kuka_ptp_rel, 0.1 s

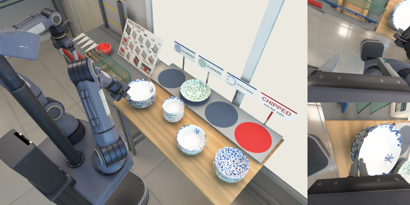R joints -66 54 -30 108 -29 26 -7, 431 34 108, 41 -12 -90, 87 -23 43, 4. L joints -5 -7 -3 96 -20 92 2, 330 309 382, 0 0 -100, 0 -100 0, 110. Torso joints 532. Base. Camera -150 -604 1084, 50 38 -78, 56 -83 -5

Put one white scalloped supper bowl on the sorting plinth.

R: PTP_REL {A1 0.06, A2 -0.55, A3 0.04, A4 0.02, A5 -0.02, A6 0.29, A7 -0.24}
R: GRIP(0.4)
